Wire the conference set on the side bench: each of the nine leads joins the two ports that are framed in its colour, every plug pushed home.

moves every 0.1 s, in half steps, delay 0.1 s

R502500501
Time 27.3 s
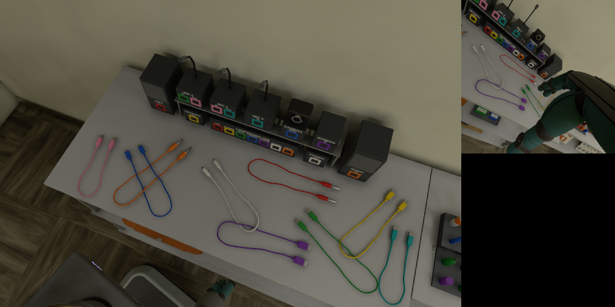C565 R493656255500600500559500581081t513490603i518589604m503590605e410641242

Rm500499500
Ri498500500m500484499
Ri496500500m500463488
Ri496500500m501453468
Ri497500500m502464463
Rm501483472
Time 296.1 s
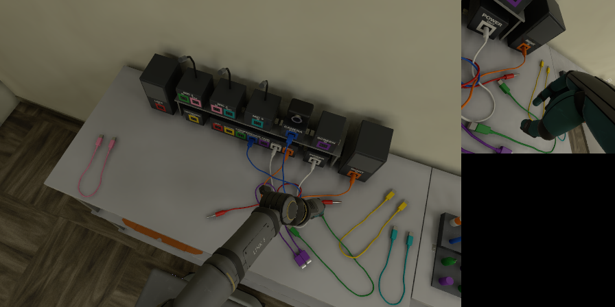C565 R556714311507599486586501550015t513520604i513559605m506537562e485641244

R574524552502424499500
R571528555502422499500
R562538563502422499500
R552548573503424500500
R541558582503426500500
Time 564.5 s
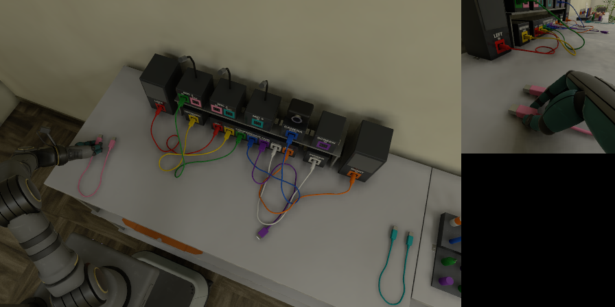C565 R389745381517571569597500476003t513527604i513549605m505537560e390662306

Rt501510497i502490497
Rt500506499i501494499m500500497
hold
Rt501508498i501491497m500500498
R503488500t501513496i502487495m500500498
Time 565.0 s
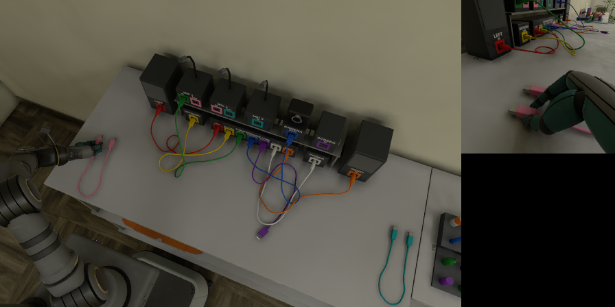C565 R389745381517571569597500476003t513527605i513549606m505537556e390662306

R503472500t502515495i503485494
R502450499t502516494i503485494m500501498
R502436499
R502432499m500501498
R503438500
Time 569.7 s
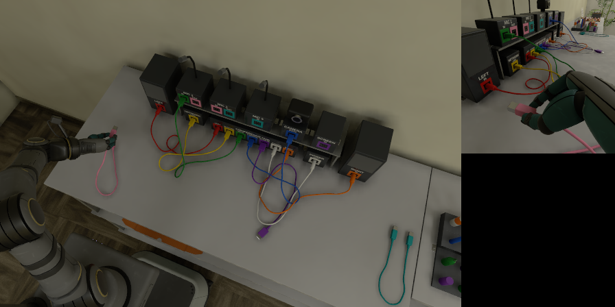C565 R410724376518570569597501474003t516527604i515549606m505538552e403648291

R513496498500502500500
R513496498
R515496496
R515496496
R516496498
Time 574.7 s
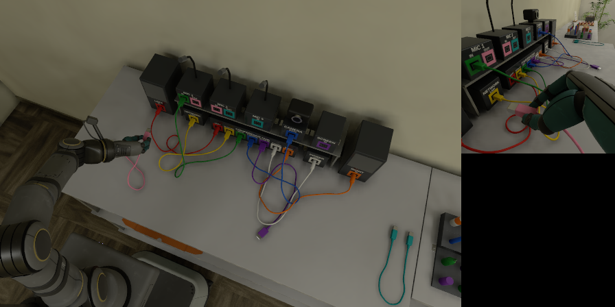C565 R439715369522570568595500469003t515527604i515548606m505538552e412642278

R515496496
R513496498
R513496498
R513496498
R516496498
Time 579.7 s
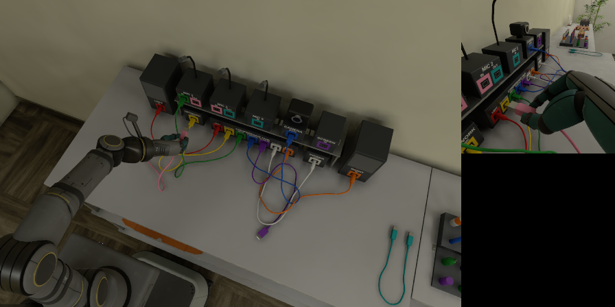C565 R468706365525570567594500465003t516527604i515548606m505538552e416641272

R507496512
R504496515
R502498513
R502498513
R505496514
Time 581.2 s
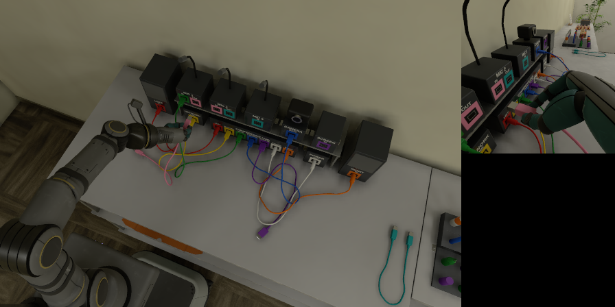C565 R470704374526570567593501464003t516527604i515548606m505538552e416643280

R502498513500502500500
R502498513
R502498513
R501498514
R501496514
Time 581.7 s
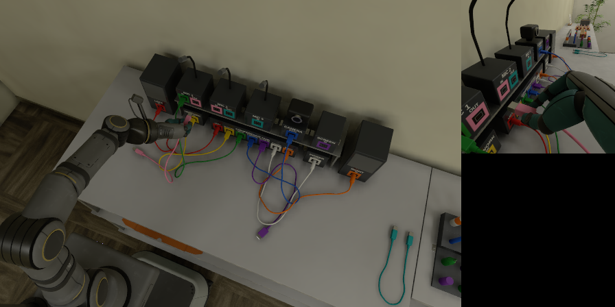C565 R470704377526570567593501463003t516527604i515548606m505538552e416644283

R504496515
R504498515
R502498513
R502498513
R502498513
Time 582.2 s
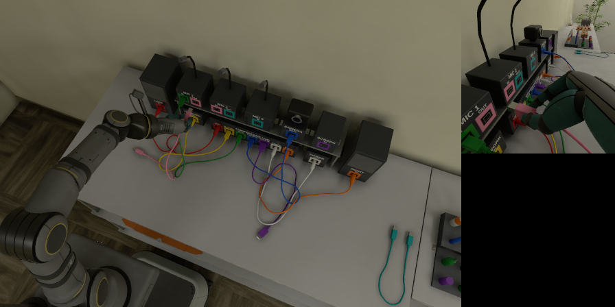C565 R470703380526570567593501463003t516527604i515548606m505538552e416645285

R502498513500502500500
R502500513t499515495i501484494
R502504513
R502506513
R503506510
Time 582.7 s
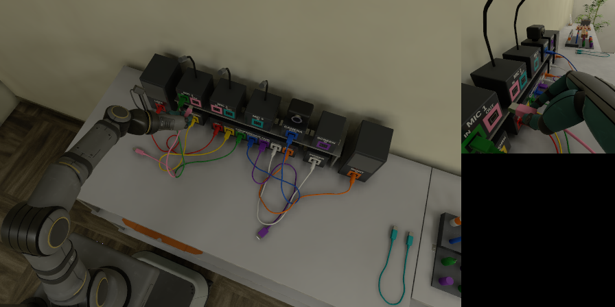C565 R470704383527570566592501462003t514528604i513549606m505538552e416646289

R503506510
R504506512
R502506513
R503506510
R502508509
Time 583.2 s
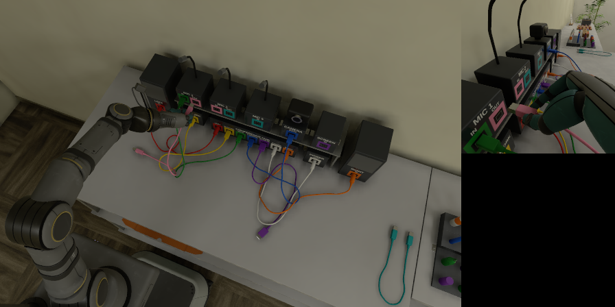C565 R470705386527570566592501462003t514528604i513549606m505538552e416647291

R502510506
R504512505
R504512505
R504512505
R502512503e493504510
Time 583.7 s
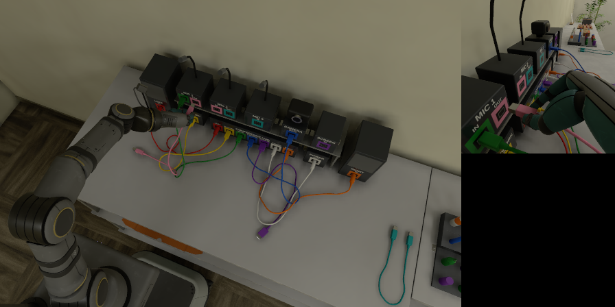C565 R471708387527570566592501462003t514528604i513549606m505538552e416648293

R502512503
R502514503
R502514503
R502512503
hold
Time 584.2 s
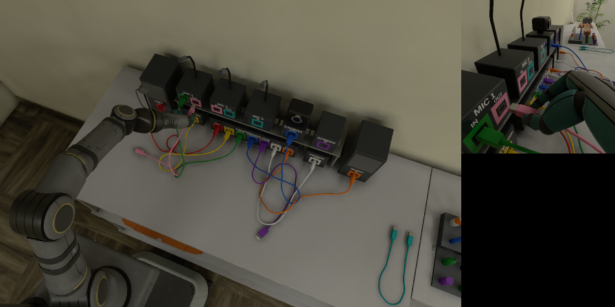C565 R471711388527570566592501462003t514528604i513549606m505538552e415649295

R503502500
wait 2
R501500502499502498500
R499496506494504499500t500514496i503485494
R494496509490506497500t500513496i503486494
R497496510492506499500t499512496
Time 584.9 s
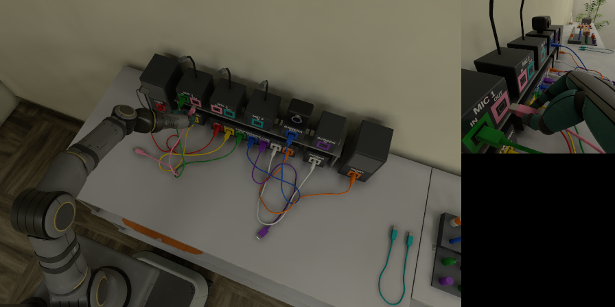C565 R471711388528571565592499461003t514527604i514548606m505538552e415650297

R500498510t500512496i501487495
R503498508i500488495
R505500506t502512497
R506500508i502489496
R506500508
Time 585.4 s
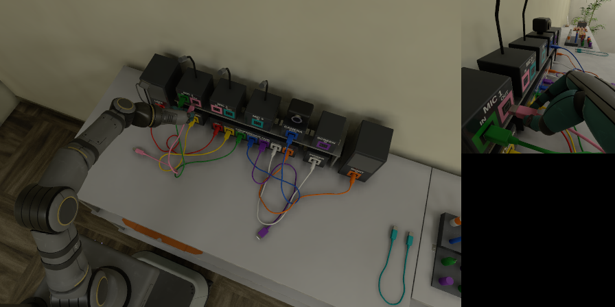C565 R471711390530573562591498459004t512527605i513548605m505538552e416651299

R506498508
R505500506
hold
Rt503514496i501486495
Rt504516495i502484494
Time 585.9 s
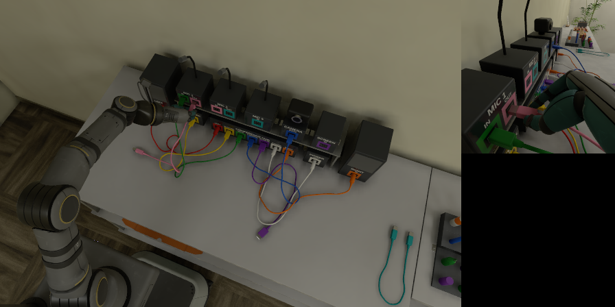C565 R472711391530573562591498459003t512527605i514548606m505538552e416652300

Rt505518493i503482492
Rt505520492i504480491
R501500502t505523490i504476488
R499500496i505477489
R498500491t505523491
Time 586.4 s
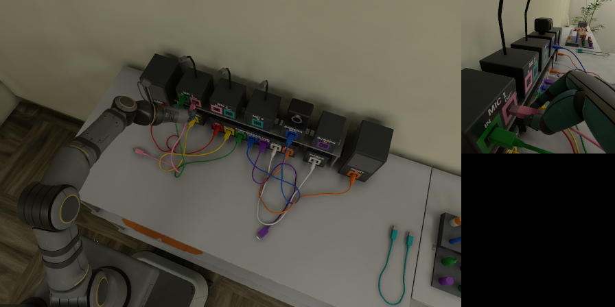C565 R472711391530573562591498459002t512528604i513548606m505538552e416652300

Rt504519493i504480491
R504500495t502513496i502486495
R506500501t501511497i502489496
R506500505
R506500508
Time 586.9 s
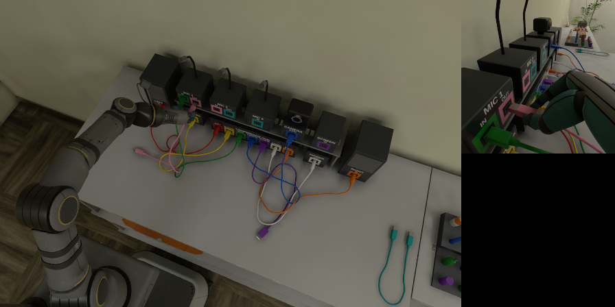C565 R472711390530573562591498459004t514527605i513549606m505538552e416651300

R503500508
R504500505t501513496i502488496
Rt502515495i502486494
Rt503518494i503483493
Rt503519493i503481492
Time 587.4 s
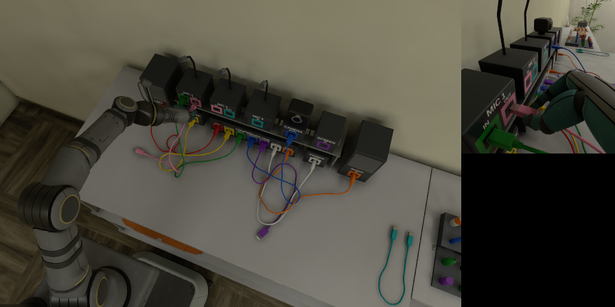C565 R472711391530573562591498458003t513527605i513548605m505538552e416652300

Rt503522492i504480491
Rt504524490i504477489
R499500498500498500500
R497500492
R494498495
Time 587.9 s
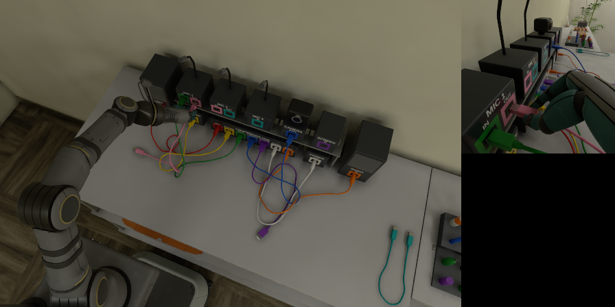C565 R472711391530573562591498459003t514528605i513548605m505538552e416651299

R493496500t501517494i503483493
R496494505t500510497i502489496
R500496507
R503498508
R505500506t500512496
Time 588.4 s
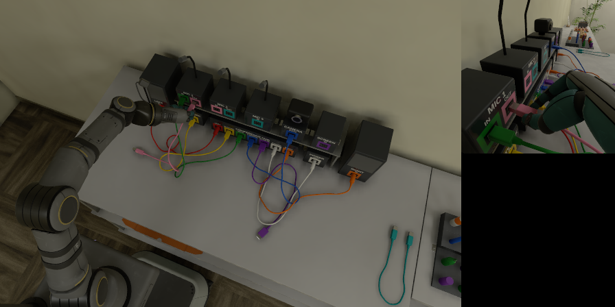C565 R471710391530573562591498459003t514527605i513549606m505538552e416651300

Ri502487495
Rt502514495i503485494
Rt503517494i503483493
Rt503519493i503481491
Rt503521492i503478490
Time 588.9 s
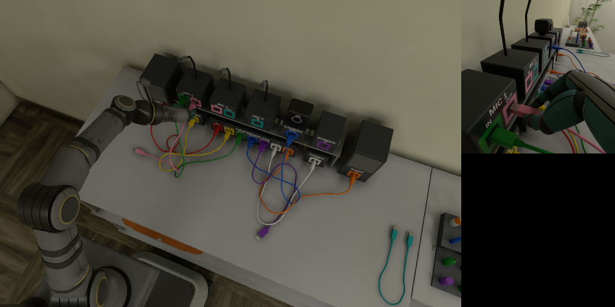C565 R471710391530573562591498459003t513528604i513549606m505538552e416652300

Rt503523491i504477489
R499500498t504523491i502477489
R497502492
R500506493
R504508495t503517494i503484493
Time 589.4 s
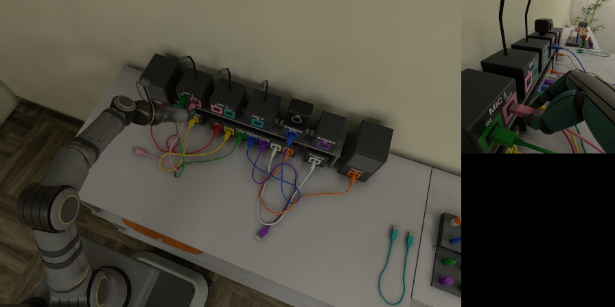C565 R471711391530573562591498459003t514528605i514548605m505538552e416651299

R507508502t502511496i502489496
R506504505
R505500506
R504500505i500489496
R502500503
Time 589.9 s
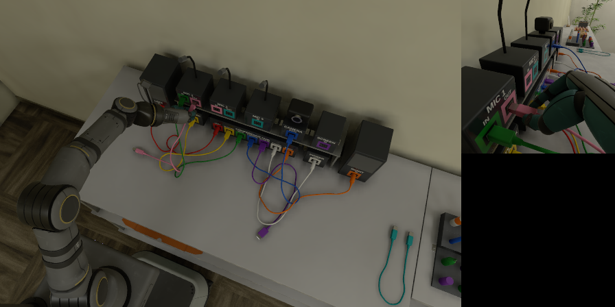C565 R472712391530573562591498459004t514527604i514548606m505538552e416652300

hold
hold
R502496503491502504500t502513497i502488496
R504492505483504510500t501513496
R503492508483506510500i502487495
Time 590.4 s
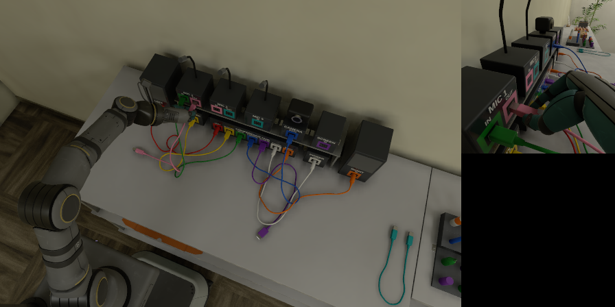C565 R472711392529575560591498459003t514527605i514549606m505538552e417653301

R503498508490506507500t502516495i502484494
R500500510497508502500t503518494i503481492
R503500510500508500500t504521492i504479490
R503502510500506500500t504523491i505477489
R504502512500504500500t504525489i505474487
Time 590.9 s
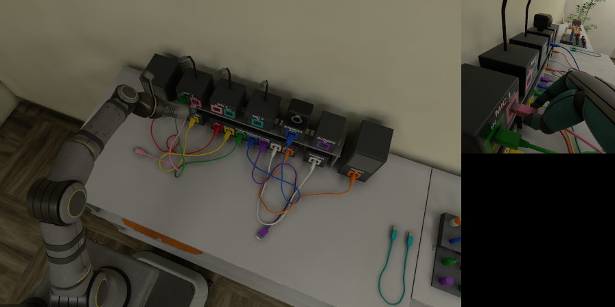C565 R472711393529579553589498454002t513528604i514549606m505538552e417655305

R505502514t505526488i505474486
R507502512500502500500
R506500511
hold
hold
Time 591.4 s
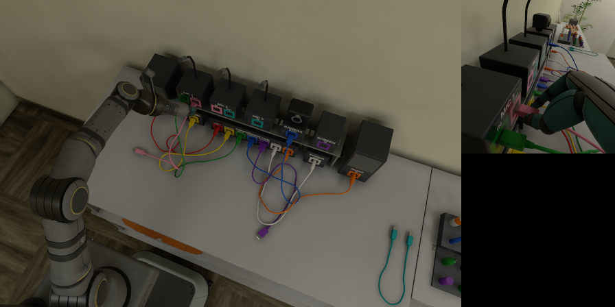C565 R472711394530580552588498452002t512529604i513549606m505538552e418656306

hold
R504502505
R503502500t505519493i504479491
R503502500t501507498i501492498
Rt499500500i500501500
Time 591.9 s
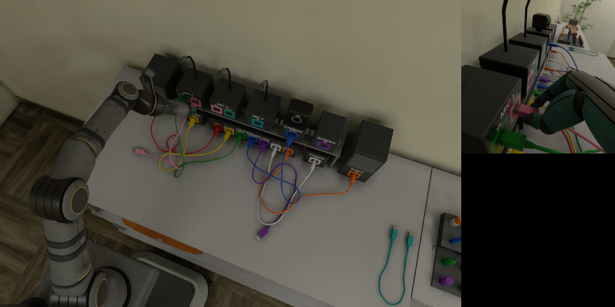C565 R472711393530579553588498452003t513529604i513549606m505538552e418656306

Rt499499500i500501500
R503500500t500498500i500501500
R503500500t501498500i500502500
Rt501495499i500505499m500500501
Rt501496500m500500502
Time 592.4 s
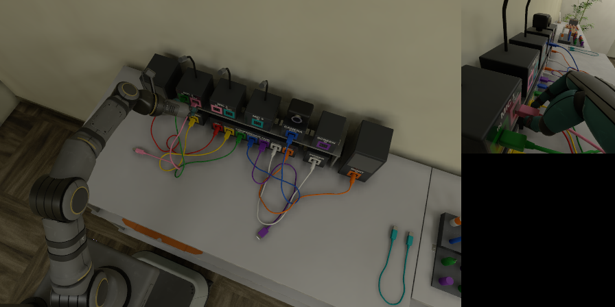C565 R472711394530579553588498452008t512525604i513553606m505538553e418656306

Rt501498500i500503499m500499506
Rm500497505
Rm500499506
Rm500501503
Rm500501503
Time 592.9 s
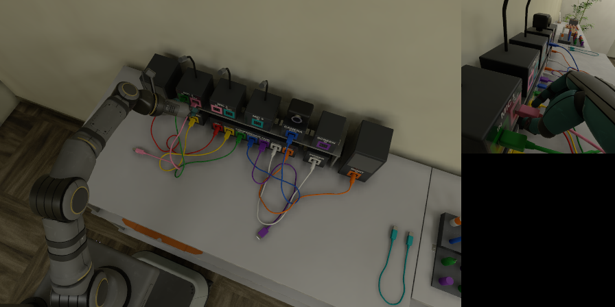C565 R472711394530579553588498452010t513523604i513556605m505536560e418656306

hold
Rm500500502
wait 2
R501500494506496498500
R499502488510492497500
R497502482512490496500
R496504481512488496500
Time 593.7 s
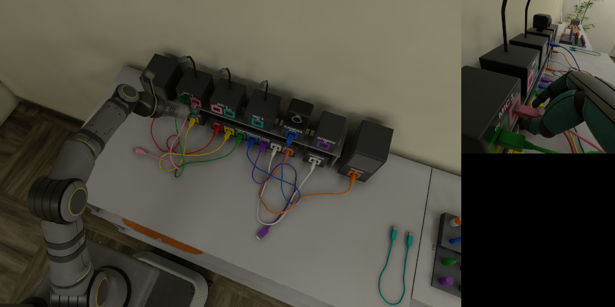C565 R472711393530577557589499455011t513523604i513556605m505537562e417653302

R495504484514488495500
R495506484513490498500
R497504490509494498500
hold
R502500499
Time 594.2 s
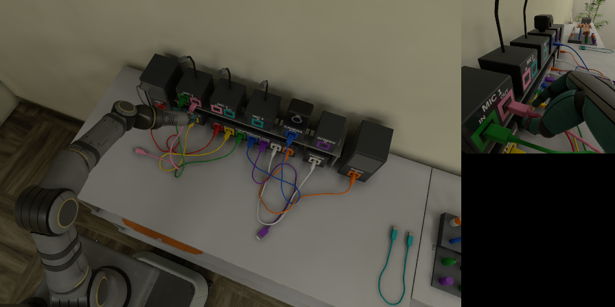C565 R471712390527571565592500461011t513523604i513556605m505537562e416650297

Rt500502500i500499500
Rt500504500i500497500
Rt500504500
Rt500504500i500497500
Rt500504500i500496500
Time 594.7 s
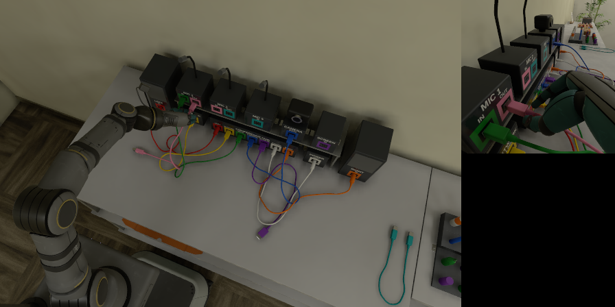C565 R471712390527571565592500461005t513527604i513554605m505537562e416650297

hold
Rt499504500i500496500
Ri500496500
Rt500504500i501496500
Rt500504500i500496500
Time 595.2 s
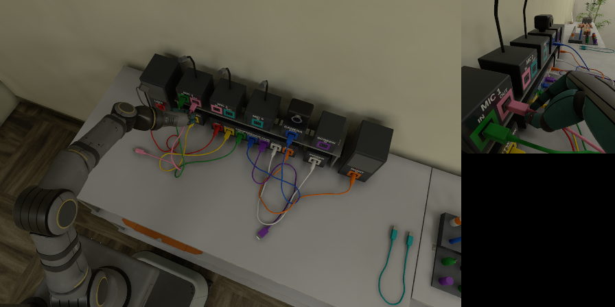C565 R471712390527571565592500461000t512531605i513549605m505537562e416650297

Rt500502499i500498499
Rt501506498i501494498m500500499
Rt501512496i502488496m500500497
Rt501514495i502487495
Rm500500497
Ri502487495m500500497
hold
Rt502514495m500500497
hold
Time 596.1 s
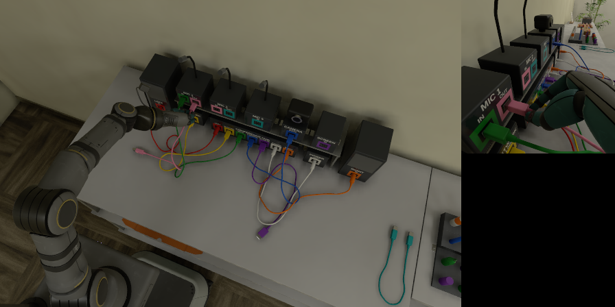C565 R471712390527571565592500461000t512533604i513547605m506537556e416650297

Ri503486495m500500498
Rm500500498
R504500505
R504500509
R505500514m500501498
R505500516
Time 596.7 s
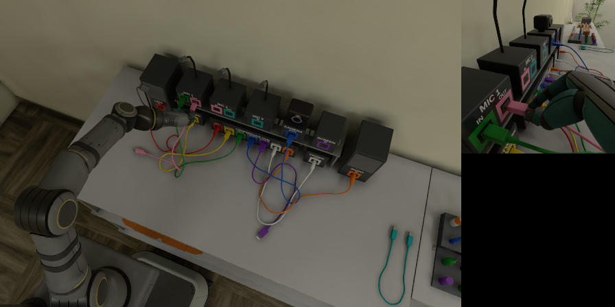C565 R471712389528571565592500461000t512533604i516547606m506537554e416650298

R504502519
R502504523
R502504526
R503504528
R503504528
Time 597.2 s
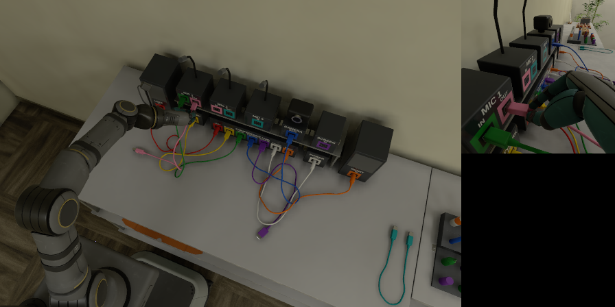C565 R472711390528571565592500460000t511534604i516547606m506538552e416651299

hold
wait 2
R504504522
R505504524
R505504526
R506504528
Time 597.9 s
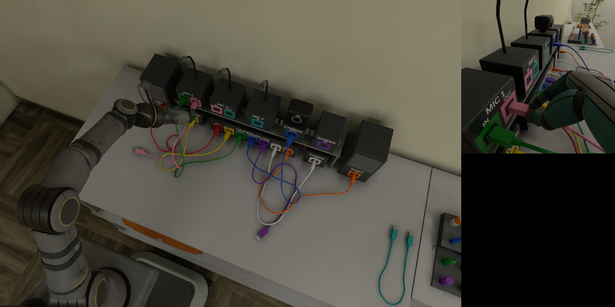C565 R472712391528571564592500460000t511533604i515547606m506538552e416652300

hold
Rt503514495i501486494
R506504521t503509497i500491496m500499502
R504504512t502499499i499500498m500499505
R501504502t503493500i499506500m500500506
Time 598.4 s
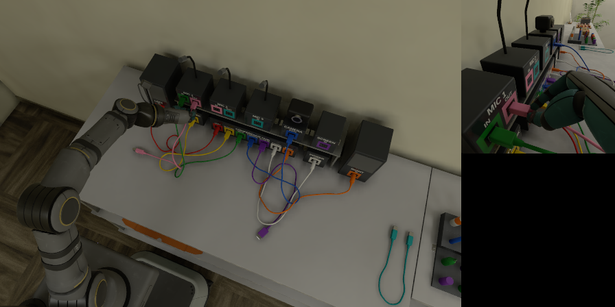C565 R472711391528571565592500460000t510533604i513547605m506537554e416652300

R499502496t503492500i499507500m500499504
R500500493t503491501i499507501m500500502
R500498493t501495501i499505501m500500502
R500498493t500499500i500501500
R499498496t500498500i500502500m500500502
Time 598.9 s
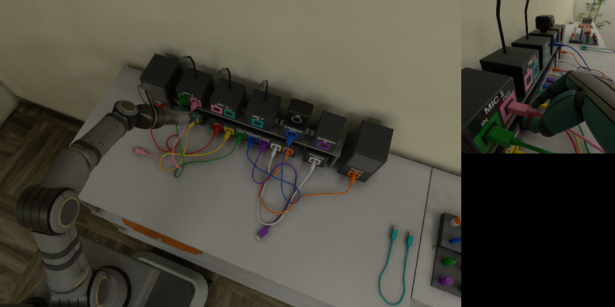C565 R472712390527571565592500461010t513524605i512555606m506537559e416650298

R499494496t500496500i500504500
R497488492t500498500i500502500m500500502
R495478484t500494500i500505500
R490470473i500504500
R484460455
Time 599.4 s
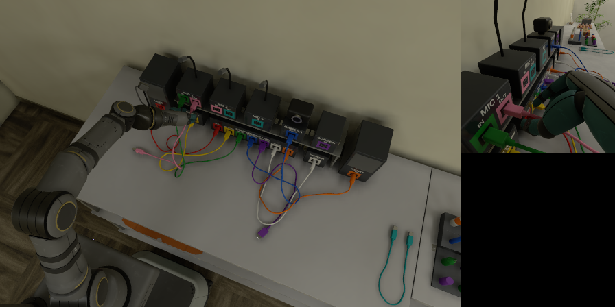C565 R470708388527571565592500461017t513519605i513560605m506537562e416648294

R476458441
R477462440
R482470453
R492484473
R497494490
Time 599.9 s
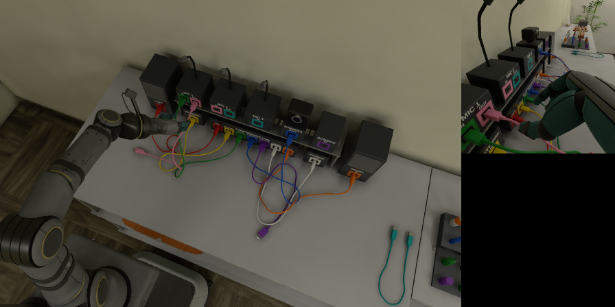C565 R466701376527570566592500461019t513517604i513561605m506537562e415643282

hold
hold
hold
R496502498500490500500
R491506494500478500500
R482512489500460500500
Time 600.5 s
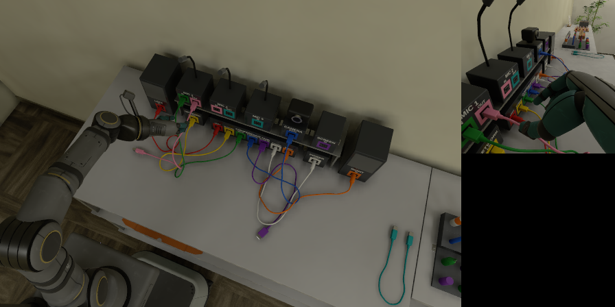C565 R465701376524571567594500467019t513517604i513561605m506537562e415643279

R475520484500444500500
R468524481500432500500
R463526480500426500500
R461526482501422502500
R462528483500424503500
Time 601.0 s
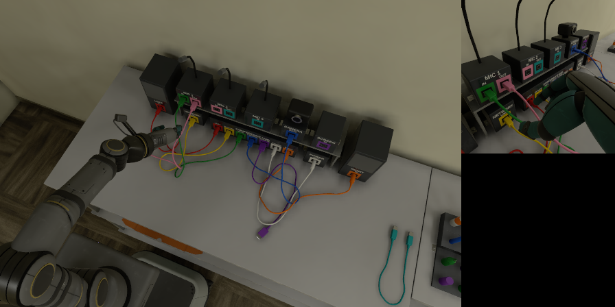C565 R456706372489570570599500516020t513517604i513561605m506537562e416641266

R466524485498438501500
R476518491500454500500
R482512493500464500500
R486512495501466502500
R482514493501464502500
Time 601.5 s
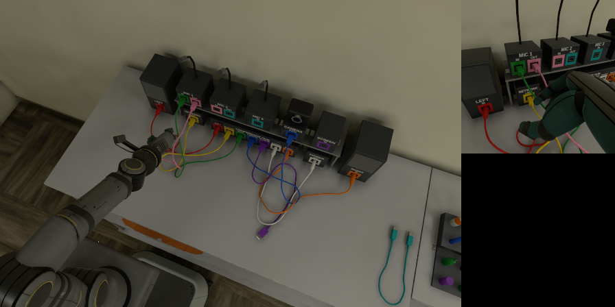C565 R450710370463571560585500552020t513517604i513561605m506537562e417641264

R473520490501450502500
R463530488500438500500
R458548487500434500500
R459566488500440500500
R464586489500452500500
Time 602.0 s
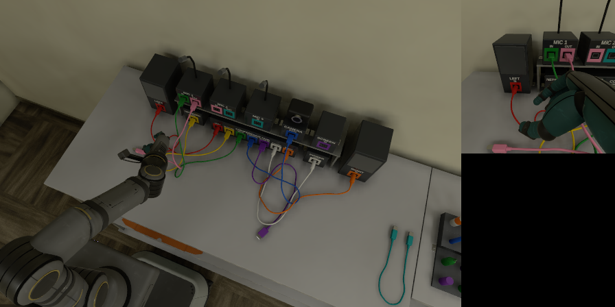C565 R441719366441571539555500583020t513517604i513561605m506537562e419642273

R472594493500464500500
R481582494501476502500
R488558497501486502500
R495530496
hold
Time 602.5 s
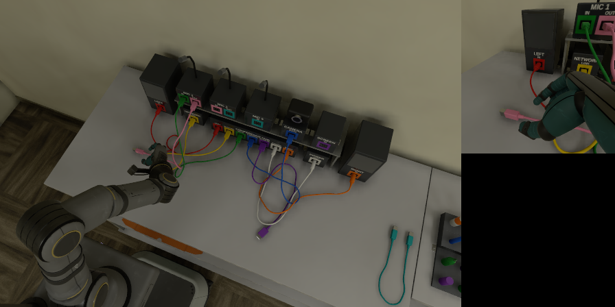C565 R436734365434570528539500592020t513517604i513561605m506537562e423646288

hold
hold
R490506513t500505500i500496500
R479516526500498500500t500504499
R464528539t501508499i501492499m500499499
R459536546500496500500t499500500i500499500m499500501
